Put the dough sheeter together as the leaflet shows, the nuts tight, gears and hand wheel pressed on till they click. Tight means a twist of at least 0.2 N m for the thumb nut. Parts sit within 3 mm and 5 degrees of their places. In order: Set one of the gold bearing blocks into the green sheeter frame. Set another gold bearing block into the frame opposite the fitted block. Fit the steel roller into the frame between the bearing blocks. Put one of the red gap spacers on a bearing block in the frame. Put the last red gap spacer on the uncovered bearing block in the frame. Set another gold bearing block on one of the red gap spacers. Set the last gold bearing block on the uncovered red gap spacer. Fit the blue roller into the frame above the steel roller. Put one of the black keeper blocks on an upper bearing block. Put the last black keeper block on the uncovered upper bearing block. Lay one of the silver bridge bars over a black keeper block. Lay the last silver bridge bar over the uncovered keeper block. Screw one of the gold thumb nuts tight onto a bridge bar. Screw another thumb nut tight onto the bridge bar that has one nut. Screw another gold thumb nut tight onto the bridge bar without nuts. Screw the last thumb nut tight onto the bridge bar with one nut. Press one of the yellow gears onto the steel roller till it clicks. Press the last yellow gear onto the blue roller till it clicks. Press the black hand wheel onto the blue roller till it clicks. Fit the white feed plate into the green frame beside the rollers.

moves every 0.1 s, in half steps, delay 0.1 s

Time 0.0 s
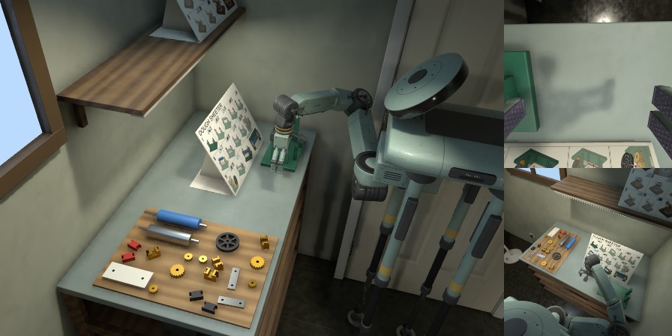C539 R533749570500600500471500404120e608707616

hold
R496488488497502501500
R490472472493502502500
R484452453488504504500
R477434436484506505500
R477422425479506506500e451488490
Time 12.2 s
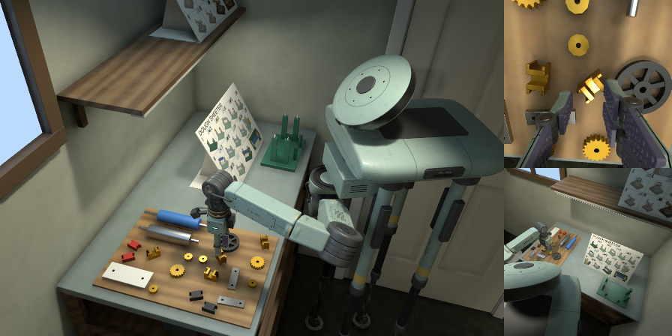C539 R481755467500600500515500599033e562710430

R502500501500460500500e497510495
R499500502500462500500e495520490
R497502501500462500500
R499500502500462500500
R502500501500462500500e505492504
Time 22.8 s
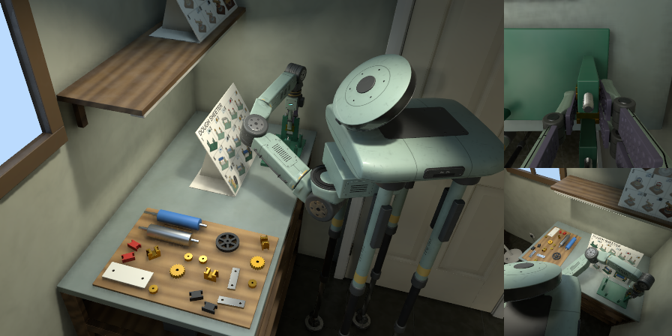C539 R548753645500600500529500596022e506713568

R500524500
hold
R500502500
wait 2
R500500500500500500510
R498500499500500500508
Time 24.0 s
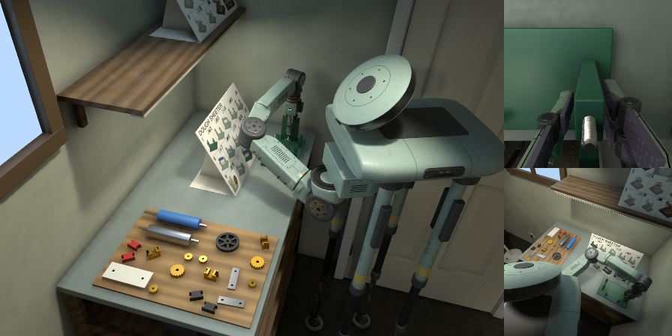C539 R548757645500600500529500596031e504715568

R500410500
R501404498
R499412496e526466504
R489430484
R474448464500498500500
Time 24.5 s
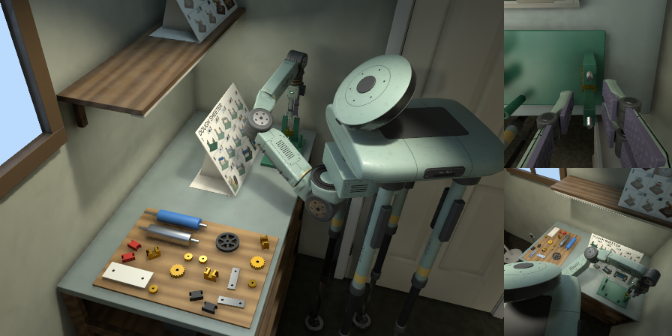C539 R548735644500600500529500596031e510706568

R459462440500494500500
R446478421500490500500
R439492410498488499503
R436500407498486499500
R437504405498486499500e446512408
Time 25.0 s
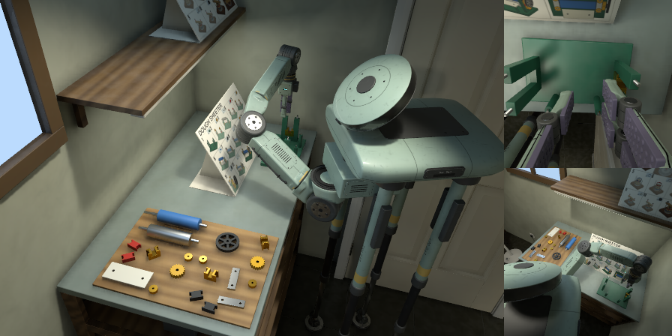C539 R537726628500600500523500597031e501702553

R437506405498488499500e451518408
R436510407498488499500e458520406
R437512405498486499500e463522403
R438512408498488499500e476508393
R438512408497488501500e490496385
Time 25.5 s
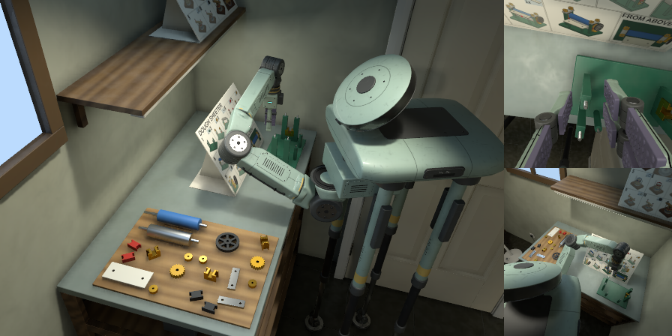C539 R520728603500600500511499599034e489706527

R438512408497488501500
R436514407498488499500e501508389
R437514410498488499500e512502388
R438514408500488500500e517506392
R438514408500488500500e527504393
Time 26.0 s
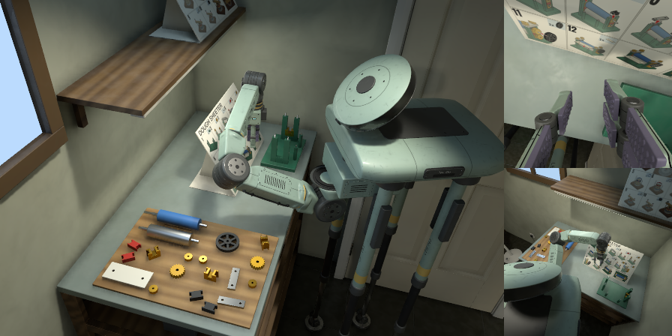C539 R504731578500600500500500600034e489707497

R437516410498488499500e530508403
R439516412498488499500e537504409
R437516412500488500500e542504413
R437516410499486502500e541510421
R437516410497488501500e549500428
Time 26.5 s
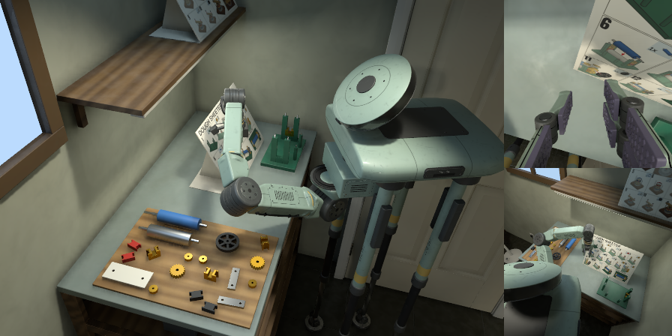C539 R486736551501600501488499599034e500710466

R437516412497488501500e546502437
R436516413499488502500e537512447
R434520413500488500500e542502451
R432522412500486500500e541498459
R436520413499486502500e528510467
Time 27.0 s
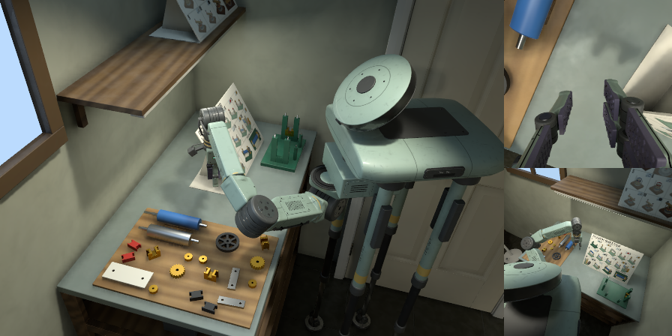C539 R470740529501600500478500597034e510711454

R435520415499488502500
R433522415497488501500
R432524414497488501500e520496485
R432522414499486502500e518490489
R433520417499486502500
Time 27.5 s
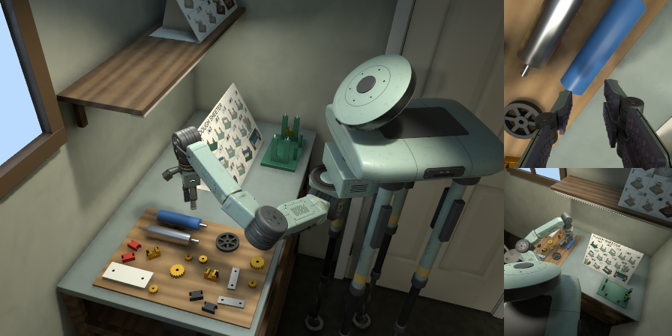C539 R453746505501600500466500594034e515714447

R431522416500488500500
R431524416499488502500
R433522421499488502500
R437522424499488502500
R447520438497490501500
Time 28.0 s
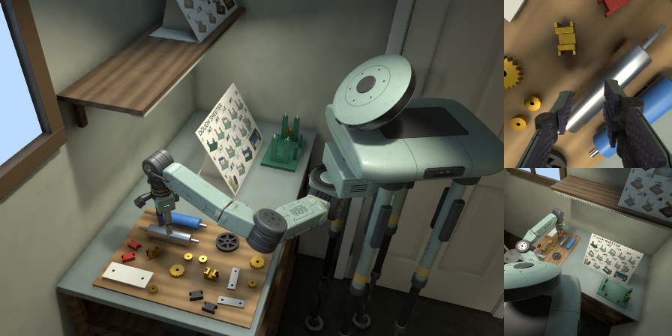C539 R435752482501600501455500589034e514716447

R460514455497492501500
R473506472
hold
hold
R499500502
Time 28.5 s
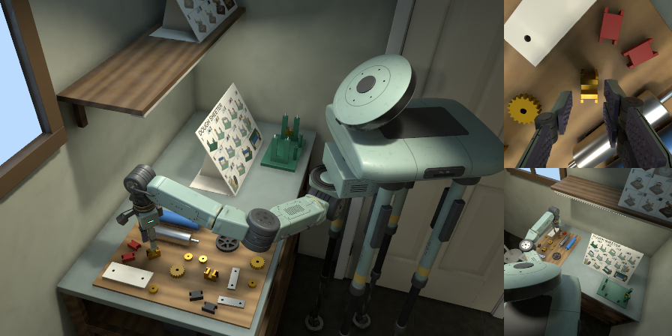C539 R427755471501600500450500587034e511718449

hold
R500508500
R501522503
R501536503
R499544502
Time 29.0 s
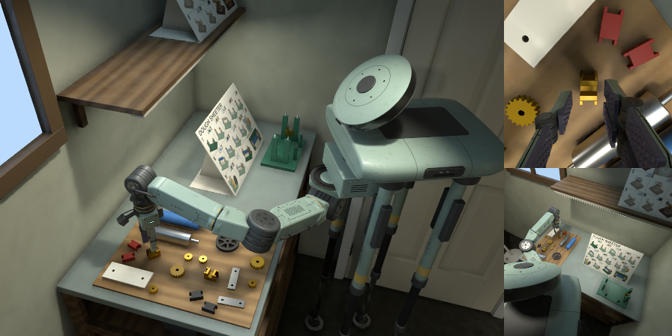C539 R427757471500600500450500587034e511719448

R500540500
R500532500
R502522501
hold
hold
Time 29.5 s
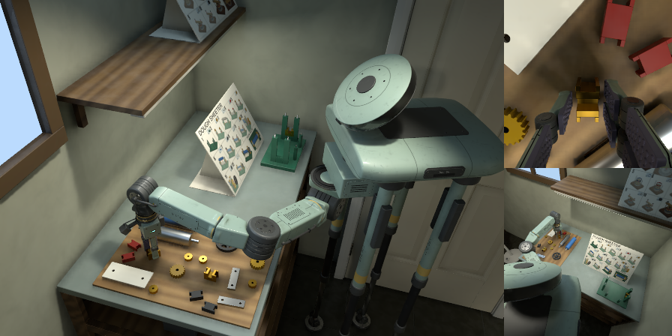C539 R427767472500600500450500587034e511724446

hold
R498500499500502500478
hold
R500500500
hold
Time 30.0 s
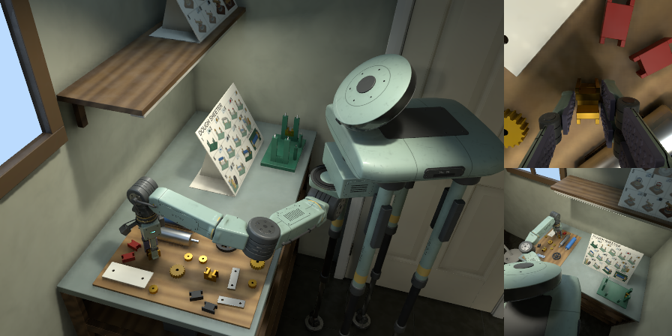C539 R427767471500600500451500587024e511724446

hold
hold
hold
hold
hold
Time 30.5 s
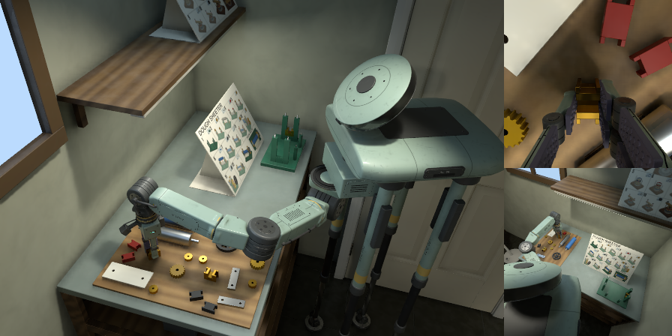C539 R427767471500600500451500587023e511724446

hold
R503476505
R511450512
R526428530499502502500
R543424548500508500500
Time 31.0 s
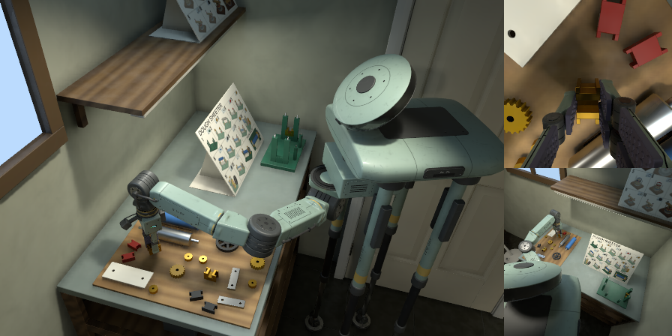C539 R428760473500600500451500587023e512721447

R556434567500512500500
R563450576501514498500
R568462582501516498500
R570472582501516498500
R572478587501516498500e506490500
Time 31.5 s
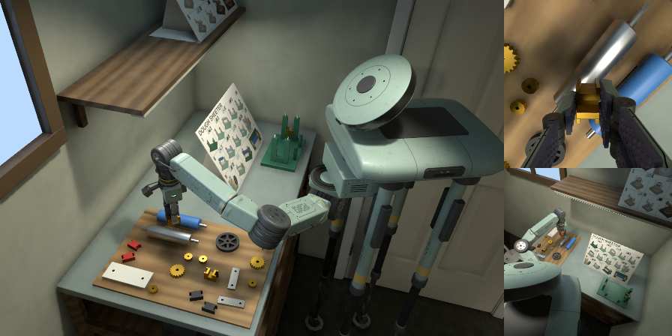C539 R444746492499600499462500592023e517712447

R572480587503514499500
R573482585503514499500
R574484588501516498500
R572486587501516498500
R573486590501516498500
